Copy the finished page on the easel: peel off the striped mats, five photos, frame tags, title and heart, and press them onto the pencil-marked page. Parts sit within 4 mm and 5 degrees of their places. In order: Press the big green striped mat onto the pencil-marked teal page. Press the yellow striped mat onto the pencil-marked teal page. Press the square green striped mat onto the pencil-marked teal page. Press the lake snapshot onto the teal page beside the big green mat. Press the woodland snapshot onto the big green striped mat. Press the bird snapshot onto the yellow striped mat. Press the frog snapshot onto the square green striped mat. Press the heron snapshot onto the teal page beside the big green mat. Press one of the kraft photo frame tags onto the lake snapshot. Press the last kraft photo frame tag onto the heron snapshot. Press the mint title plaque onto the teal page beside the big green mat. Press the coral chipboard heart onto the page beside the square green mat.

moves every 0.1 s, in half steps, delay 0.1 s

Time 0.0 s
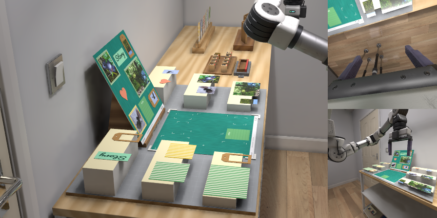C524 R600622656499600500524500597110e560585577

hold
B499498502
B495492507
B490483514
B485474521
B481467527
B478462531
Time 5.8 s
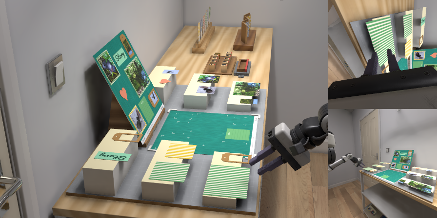C524 R548667520425564516437423514024e673669504

R476554503503500521500e512572554
R473546506504500516500
R472534505503500509500
R473520506
R481498504
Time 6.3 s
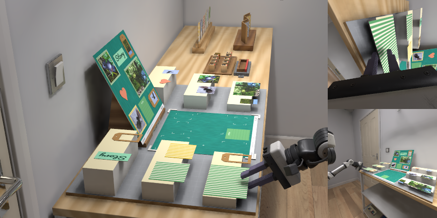C524 R541678521418555518447416512024e673681513

R491478503
R496458501
R496444501
R490446501
R486452502
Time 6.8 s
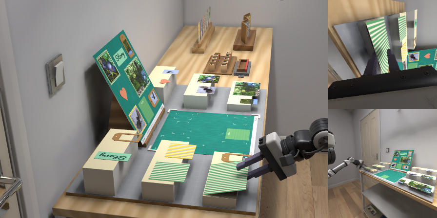C524 R539668522418555518447416512024e669675508

R490468501
hold
hold
R500500500500500500476
hold
hold
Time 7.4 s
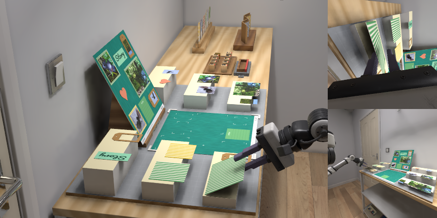C524 R538664522418555518447416512023e667672506

hold
hold
hold
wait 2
R505486520500500497500
R511474544499500496500
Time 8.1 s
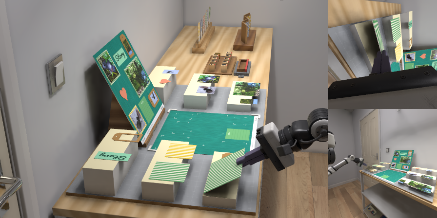C524 R538663523418555518446417512000e667672506

R509474577497500491500
R502486596498500489500
R495494609498500486500
R493500610498500486500e425480496
R493500610498500486500e416478501
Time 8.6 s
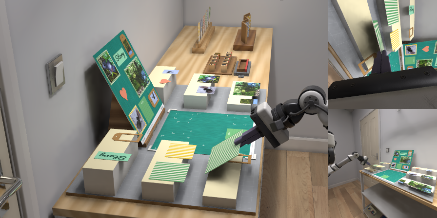C524 R539660546424563516438423514000e655667503

R493500610498500486500e411478507
R493500610498500486500
R495502609498500486500
R495500609496500484500
R495500609496502484500
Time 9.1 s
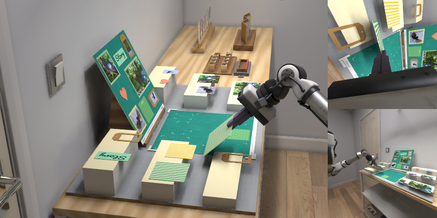C524 R537660574433573514429431515000e631659506

R493500610498502486500
R493502607498500486500e399472556
R493500607498500486500e401474564
R489502606496500487500e405472572
R484504603498500489500
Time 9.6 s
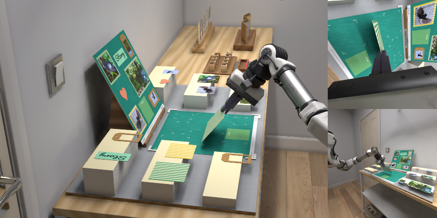C524 R535660601442581512421441517000e606651520

R480506598498500489500
R471508590498500489500
R463510581499500490500
R461512567499500493500
R467510550499502496500
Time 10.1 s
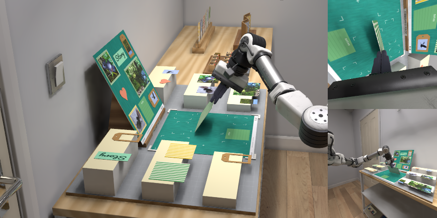C524 R528662623450586510416449518000e590645538

R479506528
hold
hold
hold
R500500500
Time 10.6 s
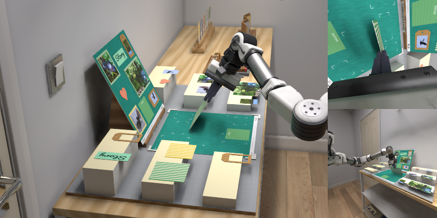C524 R525662626450586510416449519000e588644541

R501502504
R503508509501498499500
R504510510501498499540e498510510
R503506506500500500540e500512508
R501500501500500500540e500504503
R500498500500500500540
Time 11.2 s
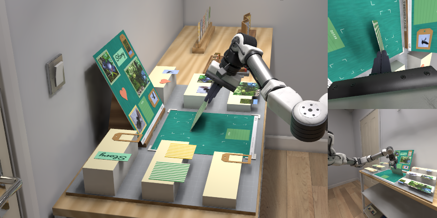C524 R526664628451586510416450518009e587645543

R500500500500500500540
R500500500500500500540
R500500500500500500529
hold
hold
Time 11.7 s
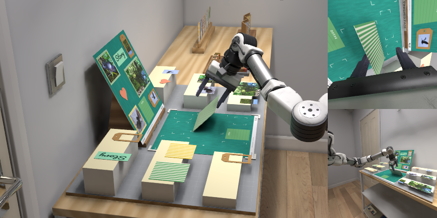C524 R526663628451586510415450518074e587645543

hold
R504508499499500496500
R511520498498500486500
R517532498495500477500
R520540498494500470500
R517544498493500466500
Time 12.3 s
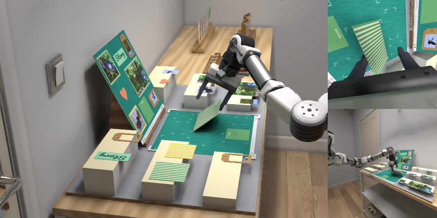C524 R528668627460591508411459519074e587646545

R514542498493500463500e487484521
R510538499493502463500e482466519
R509532497491502464500e481456521
R507528499493500469500e484462521
R504522499494500476500e488474519
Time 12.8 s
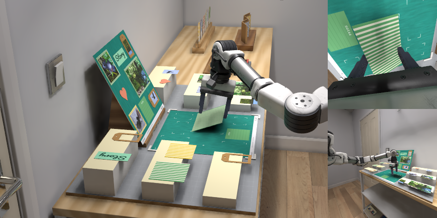C524 R531677627490600502403490521074e583638550

R501514499496500484500e491486517
R500506500499500493500e497494506
R500500500
hold
hold
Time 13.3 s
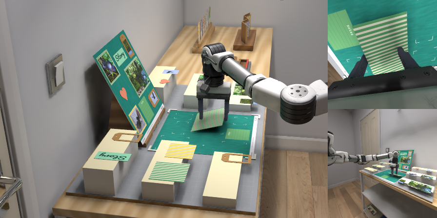C524 R531680627500600500402500521074e582637552

R500502500
R500506497
R501512499499500499500
R503514497499500496500
R504512499499500496500
R504510499499500496504
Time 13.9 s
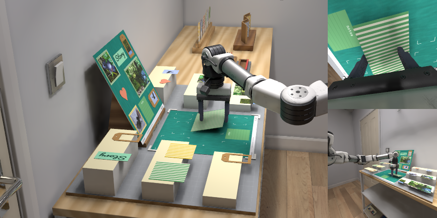C524 R532682626501600499402501521074e582638552

R504508499499500496500
R506506500
R503508500
R501510499
R500510500
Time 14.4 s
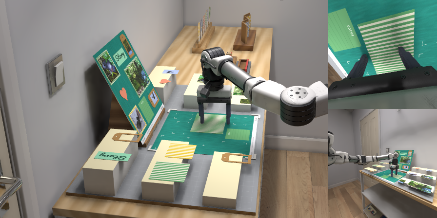C524 R532683626503600499402503521078e582638552

hold
hold
hold
hold
R500494500
R499482496e499476493
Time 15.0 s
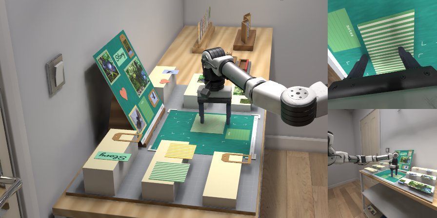C524 R533683626502600499402503521078e582638552

R491472473501500507500e504460469
R485468446504500519460
R479466419506500527460
R474466404507500531460
R471464396507500534460
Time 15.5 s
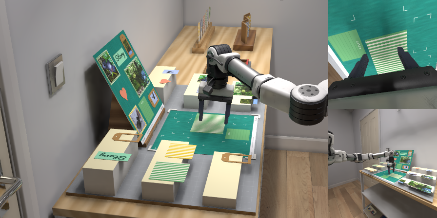C524 R529676612487599502403486521060e588632536

R473464394509500536464
R473464394509500536500
R471466396507500534500e575514416
R471464396507500534500e578524428
R473464394509500536500
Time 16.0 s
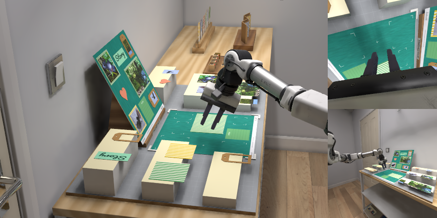C524 R522667585458590509412457519024e606634514

R473466394509498536500
R474470396507498534500
R474474399507500534500
R477480402506500533500
R480492417505500528500
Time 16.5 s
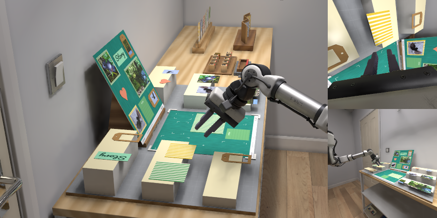C524 R515660559433573514429432515024e627642502

R485504437503500521500
R491508464501500513500
hold
hold
hold
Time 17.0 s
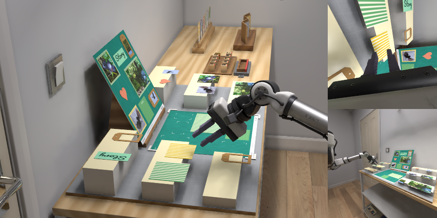C524 R513660551426565515436424515024e634647500

R494520503503500509500
R488538505505500517500
R484550509508500520500
R480544511505500517500
R477534508502500511500
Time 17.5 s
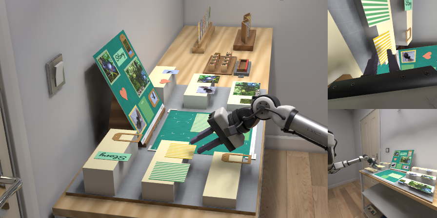C524 R510669552419556518445417512024e637658503

R474522505
R480502502
R489484502
R496470501
R496462501
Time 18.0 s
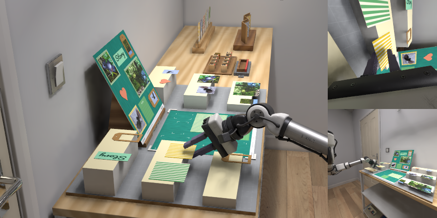C524 R506669553418554518447416512024e634658504

R494462500
R491468503
R493480501
hold
hold
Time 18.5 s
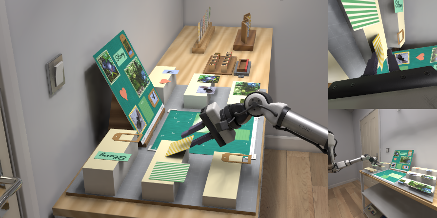C524 R505662553418554518447416511024e632654503

R500500500500500500476
hold
hold
hold
hold
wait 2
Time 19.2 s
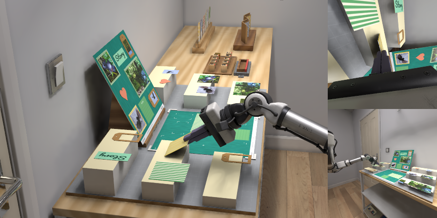C524 R505662553418554518447416512000e632654503

hold
R518478513499500493500
R539458530498500486500
R563460553494500476500e481454491
R582486568493500469500
R592508578493500463500
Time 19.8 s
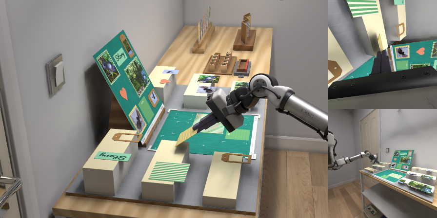C524 R516656563426566516436425514000e629646502

R593520577493500463500
R591532574493500466500
R585540568493500469500
R566546553495500474500
R544546536496502481500
